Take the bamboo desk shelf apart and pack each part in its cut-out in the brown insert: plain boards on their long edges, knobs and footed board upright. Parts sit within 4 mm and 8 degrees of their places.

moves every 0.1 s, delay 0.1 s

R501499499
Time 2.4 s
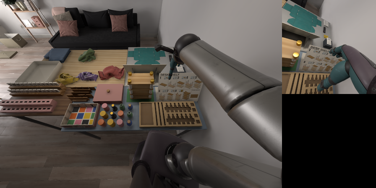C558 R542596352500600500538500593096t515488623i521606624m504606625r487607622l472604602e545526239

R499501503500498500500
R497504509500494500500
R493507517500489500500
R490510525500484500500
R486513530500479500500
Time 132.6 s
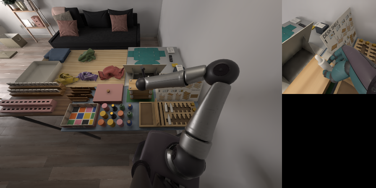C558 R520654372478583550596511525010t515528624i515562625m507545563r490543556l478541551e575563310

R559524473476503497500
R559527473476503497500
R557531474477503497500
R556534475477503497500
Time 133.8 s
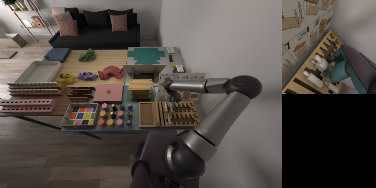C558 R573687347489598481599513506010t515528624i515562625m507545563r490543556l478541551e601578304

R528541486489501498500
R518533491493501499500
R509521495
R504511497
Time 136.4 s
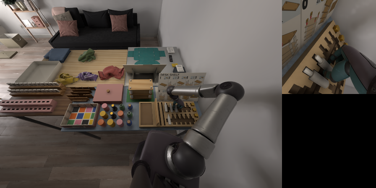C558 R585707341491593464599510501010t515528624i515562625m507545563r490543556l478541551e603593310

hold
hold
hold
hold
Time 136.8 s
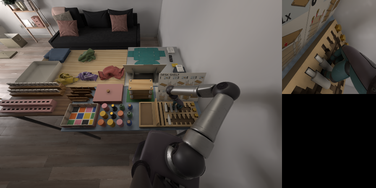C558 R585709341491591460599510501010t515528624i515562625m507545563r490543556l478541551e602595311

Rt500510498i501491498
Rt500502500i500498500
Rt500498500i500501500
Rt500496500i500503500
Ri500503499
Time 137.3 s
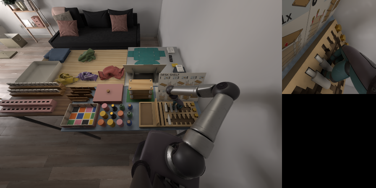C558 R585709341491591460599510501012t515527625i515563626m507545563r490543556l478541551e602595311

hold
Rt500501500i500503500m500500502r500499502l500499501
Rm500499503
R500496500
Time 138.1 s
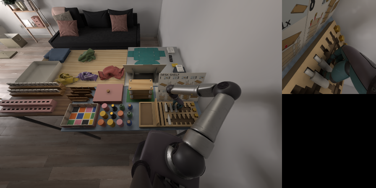C558 R584706342491591460599510501015t515526624i515568626m507543568r490542560l478540554e602593311

R477465514513514509500r500498504l501500504
R472470514515516511500
R471474514516517511500m500500502r500500502
R469477513516517511500
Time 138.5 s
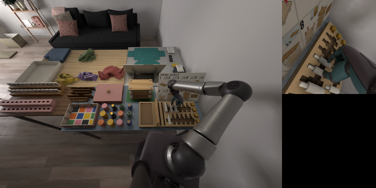C558 R578696347479594474598519489016t515526624i515568626m506544572r490539564l479539559e604586306

R469479513516518511500r500501501
R469481512516518512500m500500501r500501501
R470482512516518512500
R469483510516517512500
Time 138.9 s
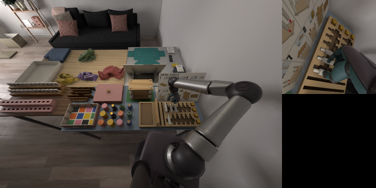C558 R567689352464593497591534476015t515526624i515568626m506544573r490540566l479540559e607582301

R469483509516517511500
R468484508516517511500
R468485506516518511500e505494491
R468485504516518512500
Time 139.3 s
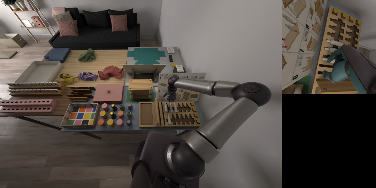C558 R557684357455587520580550467015t515526624i515568626m506544574r490540566l479540559e608579298

R468486502516518512500
R467486501516517511500
R467488499516517511500
R466488498517517511500
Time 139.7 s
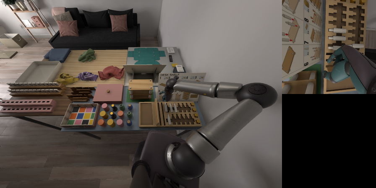C558 R546679359451575544566565462015t515526624i515568626m506544574r490540566l479540559e609577296

R466489496517517512500
R466489494516517512500
R467490492516518512500e489498509
R466491491516518511500e491507515
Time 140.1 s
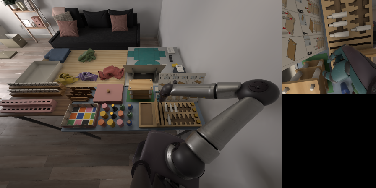C558 R536675360453559566550579465015t515526624i515568626m506544574r490540566l479540559e605573296

R466491489516518512500
R465491489516518512500
R465491488517518512500
R465492488517518512500
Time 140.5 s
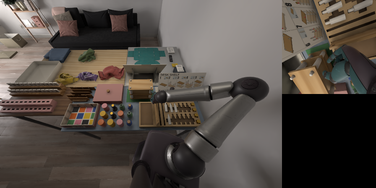C558 R525671357462541583534590471015t515526624i515568626m506544574r490540566l479540559e602576302

R464492489517518512500
R464493491517518512500
R464496494517518512500
R465501499517517512500
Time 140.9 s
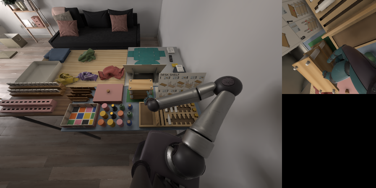C558 R515668355475521595518597483015t515526624i515568626m506544574r490540566l479540559e595588314

R466507509516517511500
R470513517514515510500
R479517523510511507500
R488517522506506504500
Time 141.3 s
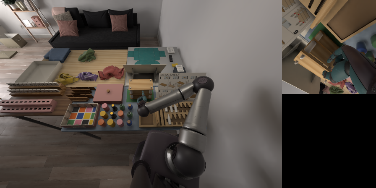C558 R504669357492502600503600498015t515526624i515568626m506544574r490540566l479540559e580601326

R495511516
hold
R500502502
hold
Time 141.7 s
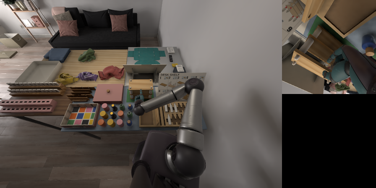C558 R501673363497497600500600503015t515526624i515568626m506544574r490540566l479540559e575607328

hold
hold
Ri500501500
Rt500494501i500508501m500500507
Rt500482502i500521502m499504525
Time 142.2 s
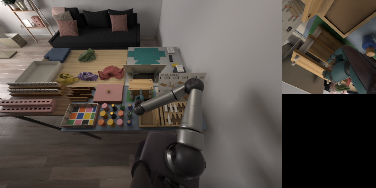C558 R501674363497497600500600503016t515525624i515569626m506544574r490540566l479540559e575607328

Rt500470500i503529500m498528545
Rt500469497i507528497m499551542
Rt500478496i506518496m501551525
Rt500489498i506509498m502538507
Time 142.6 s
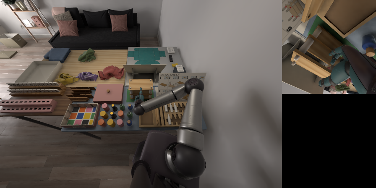C558 R501674363497497600500600503080t515495624i520600626m504578623r490540566l479540559e575607328

Rm502519500
Rm501509500
hold
R500499501t500508501i500492501m500491500
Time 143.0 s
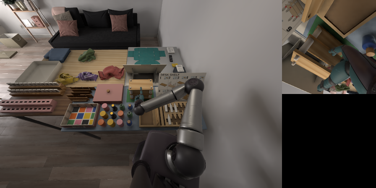C558 R501674363497497600500600503096t515488623i524606624m507606625r490540566l479540559e575607328

R500498509501501500500t500516501i500488501m500488500
R500497516t500515501i500487501m500488500
R500497520t500512500i500488500m500488500
R500498518t500513500i500488500m500488500
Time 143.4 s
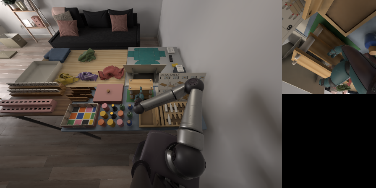C558 R501673366498496600500600504078t515502624i524594625m506595625r490540566l479540559e575607328

R501498512t500514500i500489500m500488500
Rt500513500i500489500m500488500
R501499501t500510500i500488500m500488500
Rt500509500i500488500m500488500
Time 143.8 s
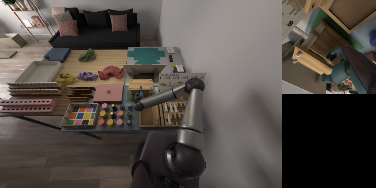C558 R501673371498496600500600504046t515518624i524578626m506579625r490540566l479540559e576606328

Rt500499500i500499500m500499500
Rt501505499i499497499m500497499r500500499
Rt500503500i500496500m500496500r499500500
Rm500495500
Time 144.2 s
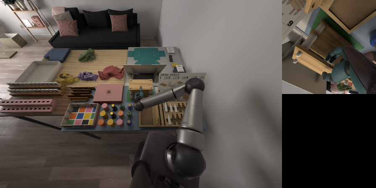C558 R501673371498496600500600504034t515523624i524571625m506572625r490540566l479540559e576606328

Rt500500501i500499500m500499500r500500501
Rt500507499i499497499m500497499r501500500
Rt500504500i500494500m500495500
Rt500505500i500496500m500496500
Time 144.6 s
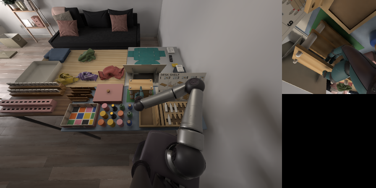C558 R501673371498496600500600504024t515528624i523567625m506567625r490540566l479540559e576606328

Rt500503500i500496500m500496500
Rt500504500i500495500m500495500r499500500
Rt500504500
Rt500504500i500495500m500496500
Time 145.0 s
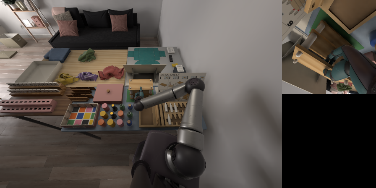C558 R501673371498496600500600504014t515532624i524561625m506561625r490540566l479540559e576606328

Rt500504500i500495500m500495500
Rt500504500i500495500m500495500
Rt499500500i500500499m500495500
Rt501515495i498492497m499494497r500500499l500500499
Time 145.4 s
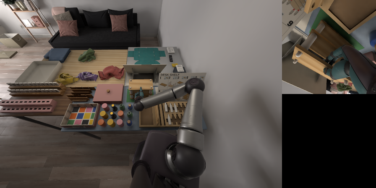C558 R501673371498496600500600504008t515535625i524557626m507557626r490540566l479540559e576606328

Rt503531485i497485493m499488492r500500497l500500497
Rt506542476i496479490m498482488
Rt506539477r500500497
Rt506539478i496479490m498481489r500500497l501501498
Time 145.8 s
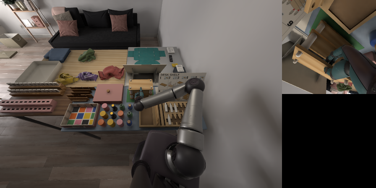C558 R501673371498496600500600504004t515537624i522556625m508556625r490540563l479540557e576606328

Rl501501498
Rr500500497l501501498
Rr500501497l500500498
hold
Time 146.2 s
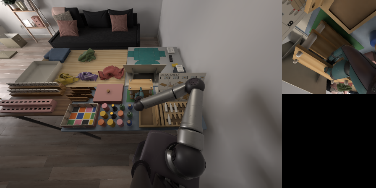C558 R501673371498496600500600504004t514538624i521556625m505556625r490540560l479541554e576606328

Rr500501498l500500498
hold
Rt506539478r500501498l502497501
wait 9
R500495499
R500490499
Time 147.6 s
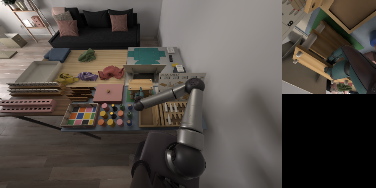C558 R501673371498496600500600504004t514538624i521556625m505556625r490541557l480538554e576606328

R500485499
R501481498
R501473498
R502463497500499500500
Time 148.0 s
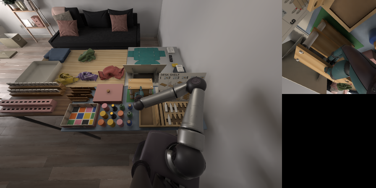C558 R501669371498497600500600503004t514538624i521556625m505556625r490541557l480538554e576604327

R505451491499498499500
R509442482498497497500
R515441469496495494500
R521446458493493492500
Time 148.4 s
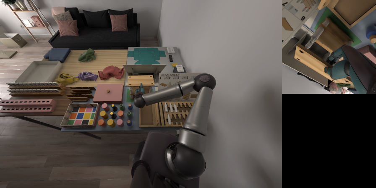C558 R503654368496499600502600502004t514538624i521556625m505556624r490541557l480538554e580594324

R526455449491491489500e535457464
R529464446489489487500e537461459
R529474451488487486500
R527481459487486485500
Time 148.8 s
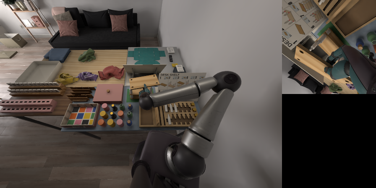C558 R510640353486510598514599492004t514538624i521556625m505556624r490541557l480538554e591580313

R524487468486486485500
R522492475486486484500
R520495482485486484500
R519498486485486484500e519498479
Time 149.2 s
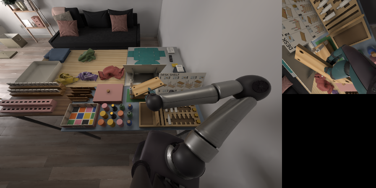C558 R517637343474528592532593481004t514538624i521556625m505556624r490541557l480538554e601572301

R518499490485486485500
R517500491486486485500
R516501492486486485500
R515501493486486484500
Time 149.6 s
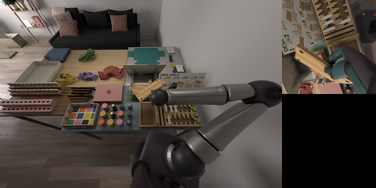C558 R522638340468546583549583473004t514538624i521556625m505556624r490541557l480538554e607572294

R515501493486486484500
R515501493485486484500
R515501493485486485500
R515502494485486485500e498501502
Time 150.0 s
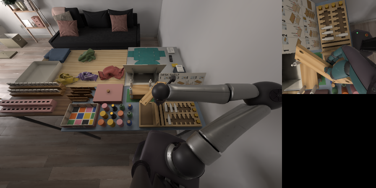C558 R527639337466566567569566470004t514538624i521556625m505556624r490541557l480538554e608571292

R515502494486486484500
R515502494486486484500
R514502493486486484500
R514502493486486485500
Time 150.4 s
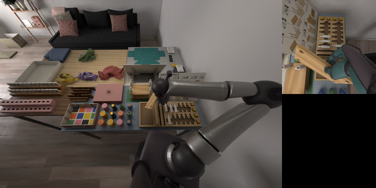C558 R532641335469581550584548473004t514538624i521556625m505556624r490541557l480538554e607571293

R514503493485486484500
R514503494485486484500e484483502
R513505494485486484500e479477500
R514509494486486484500e475472498
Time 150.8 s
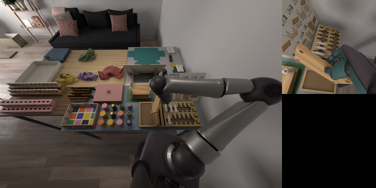C558 R537642332478592531594529481004t514538624i521556625m505556624r490541557l480538554e604569294

R513519493486486485500e476483507
R513531494486486485500e479498519
R512546494487488486500e481515531
R510558495489490488500e482527539
